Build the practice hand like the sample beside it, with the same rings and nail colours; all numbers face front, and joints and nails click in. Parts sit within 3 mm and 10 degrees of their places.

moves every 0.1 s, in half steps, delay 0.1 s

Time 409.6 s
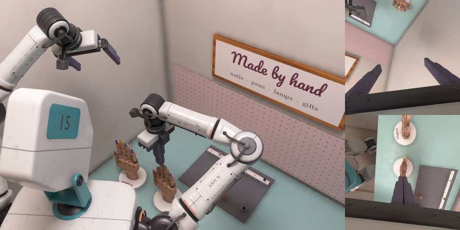C543 R475720424500600500566500576001e541664388 L429640465514582555401515504128e368629396

R502506501
R502500501
R500498500
hold
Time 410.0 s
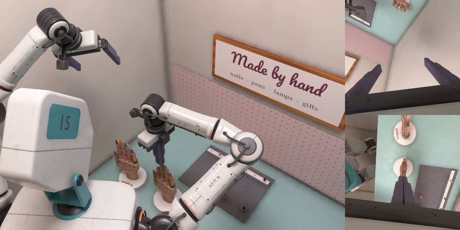C543 R475720424500600500566500575001e541664388 L429640465514582555401515504128e368629396

hold
R500498500500500500512
hold
hold
hold
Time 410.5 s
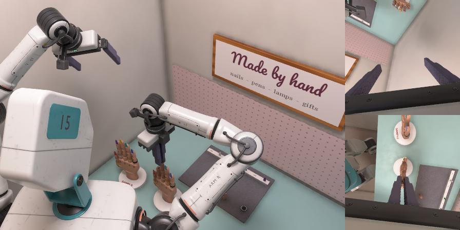C543 R475720424500600500566500575013e541664388 L429640465514582555401515504128e368629396

R500494500
R500484500
R502470501500500500515
R506458500e495482490
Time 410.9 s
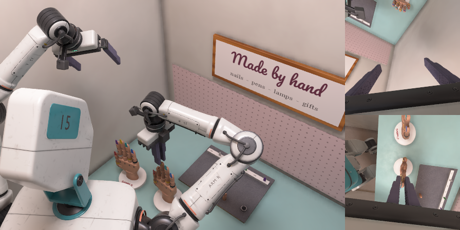C543 R475717424500600500566500575023e540663388 L429640465514582555401515504128e368629396

R521464501500496500500
R543484505501492498500
R566512507500482500500
R581538506500466500500
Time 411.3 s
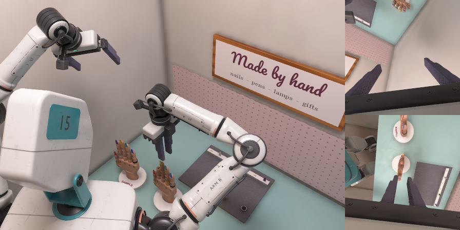C543 R482712425500600500562500578028e542662385 L429640465514582555401515504128e369629395

R590556505500452500500
R592564504500442500500
R589570501501436498500e539554446
R588574498501434498500
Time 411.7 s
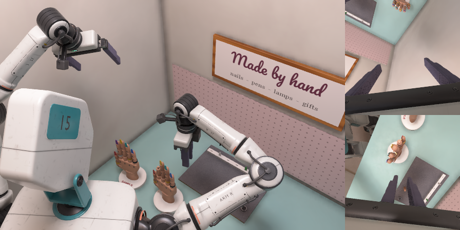C543 R502725425499600500528500596028e552676375 L429640465514582555401515504128e369629395

R585576495501434498500
R581580494501436498500
R577582492500438500500
R576584492500442500500
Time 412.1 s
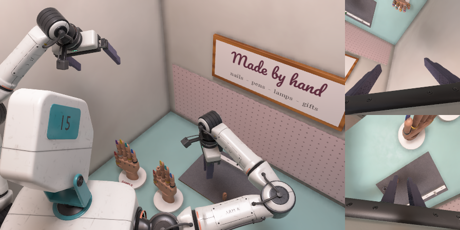C543 R521742424499600500479500598028e559687362 L429640465514582555401515504128e369629395

R567582491501454498500
R552574491501470498500
R534558493501484498500
R518538496501492498500
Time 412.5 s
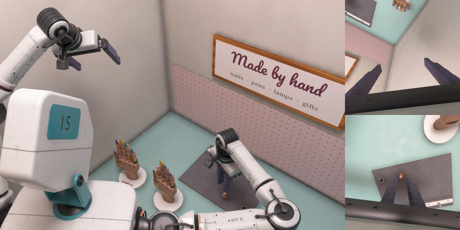C543 R534760422500600499451500587028e561694352 L429640465514582555401515504128e369629395

R507520498
R502508501
hold
hold
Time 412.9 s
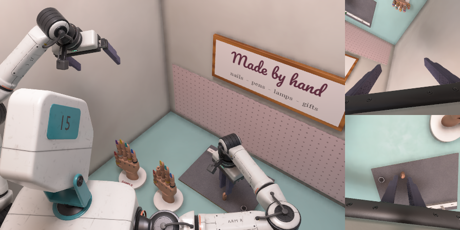C543 R536764422500600500449500586028e561695351 L429640465514582555401515504128e369629395

R500506500
R500514500
R500528500
R500540500
R500546500
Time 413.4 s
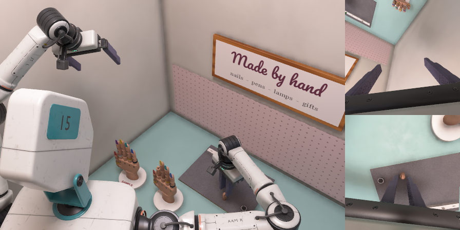C543 R536767422500600500449500586028e561696351 L429640465514582555401515504128e369629395

R500544500
R500532500
R500518500
R500508500
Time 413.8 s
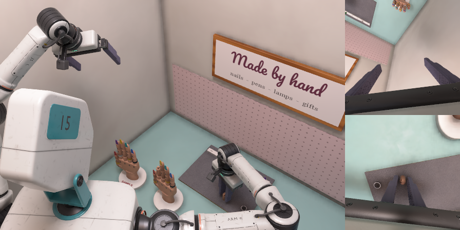C543 R536776422500600500449500586028e561697352 L429640465514582555401515504128e369629395

hold
hold
R500500500500500500472
hold
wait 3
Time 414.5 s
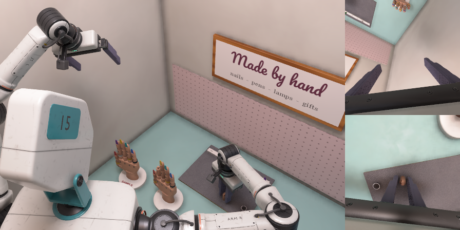C543 R536778422500600500449500586028e561697352 L429640465514582555401515504128e369629395

hold
hold
hold
R500490500
R497474501500502500500
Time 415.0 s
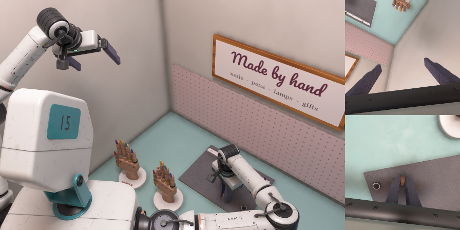C543 R536777422500600500449500586016e561697352 L429640465514582555401515504128e369629395

R490450503500506500500
R482430508500512500500
R465414513499526502500e496480522
R451406518500542500500e493468538
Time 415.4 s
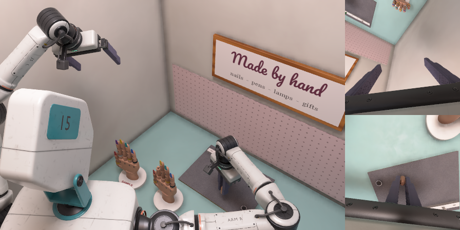C543 R533765423500600500456500590016e561696352 L429640465514582555401515504128e369629395

R441406521498556499500
R434408518497564501500
R427412518499566502500
R424416517500566500500
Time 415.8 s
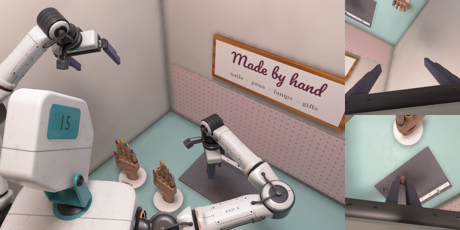C543 R519744427500600500498500600016e559688363 L429640465514582555401515504128e369629395

R420420513500568500500
R415422511500566500500
R412426508500560500500e459440553
R409430503501552503500e455440547
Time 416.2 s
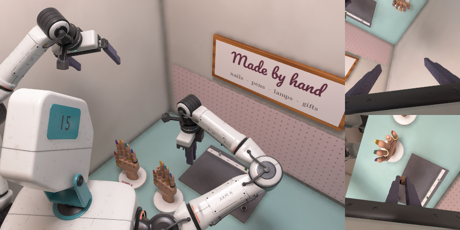C543 R501725430501600500546500589016e552677376 L429640465514582555401515504128e369629395

R407436498501536503500e449442545
R408446494500518500500e446446542
R417466493500508500500e453460536
R433486492e464474527
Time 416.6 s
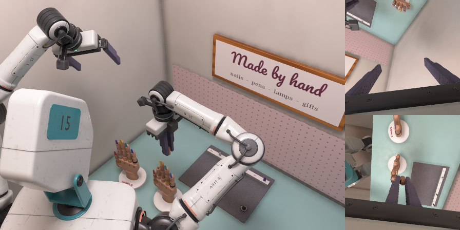C543 R480712430501600500565499576016e541664387 L429640465514582555401515504128e369630395

R456514492
R476536495
R492538499
R500530500
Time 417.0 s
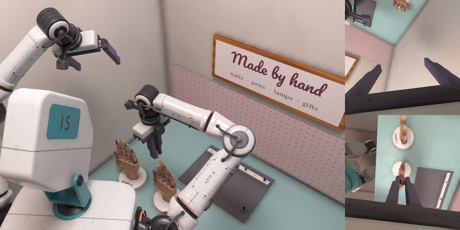C543 R472716429501600500566500575016e536661392 L429640465514582555401515504128e368629395

R501516498
hold
hold
R499506502
R501514503
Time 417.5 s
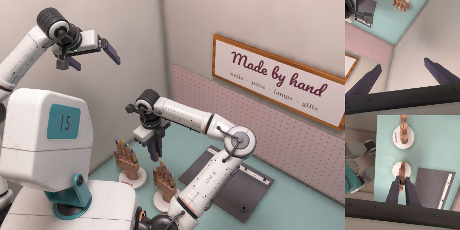C543 R472719428500600500566500575016e537663392 L429640465514582555401515504128e368629396

R502528501
R500536500
R500534500
R500528500
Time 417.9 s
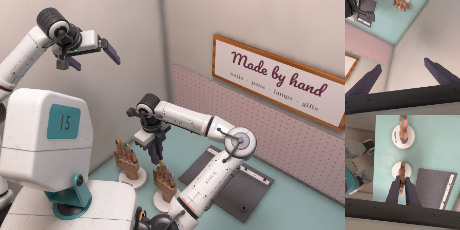C543 R472725429500600500566500575016e537665393 L429640465514582555401515504128e368629396

R500520500
R500516500
R500514500
R500514500
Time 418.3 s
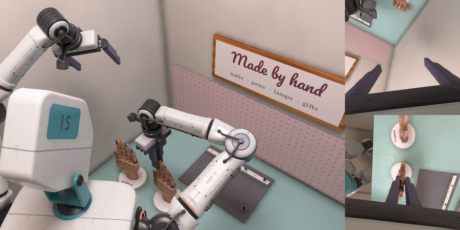C543 R472730429500600500566500575016e538667394 L429640465514582555401515504128e368629396

R500518500
R500522500e503502499
R500528500
R500530500
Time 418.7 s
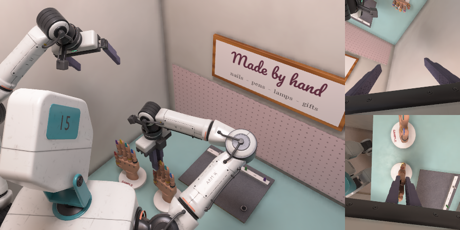C543 R472732428500600500566500575016e538668394 L429640465514582555401515504128e368629396

R500530500
hold
R502516501
R502504501
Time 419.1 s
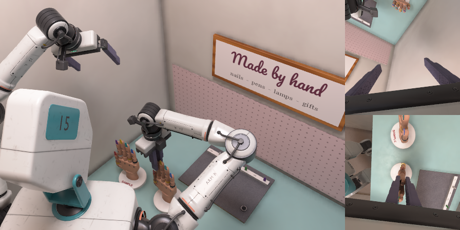C543 R472732429500600501566499575016e538668394 L429640464514582555401515504128e368629396

R502502501
hold
hold
R500502500
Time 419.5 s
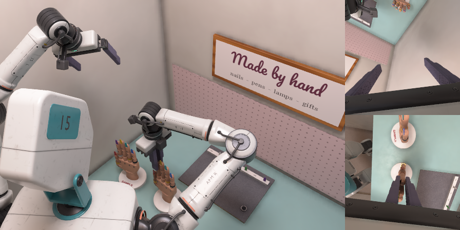C543 R472732429500600500566500575016e538668394 L429640465514582555401515504128e368629396

R500502500500500500510
hold
hold
hold
R500498500
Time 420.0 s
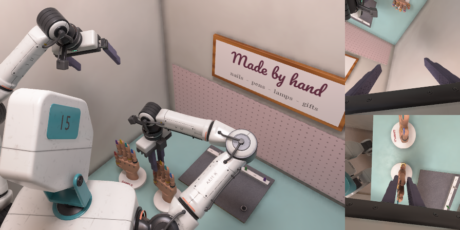C543 R472732429500600500566500575026e538668393 L429640465514582555401515504128e368629395

R500486500
R500470500
R500446500
R502426501500500500507
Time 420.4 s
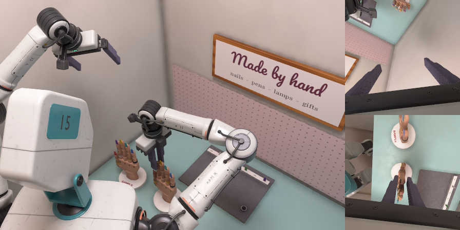C543 R472729429500600500566500575026e538667393 L429640465514582555401515504128e368629395

R506424500
R515436501e495474485
R539460504
R564486504
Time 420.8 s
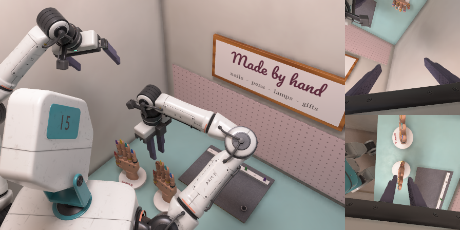C543 R473713429500600500566500575033e537661391 L429640465514582555401515504128e368629395

R589512503
R604534502
R608548497
R605556492e549552437
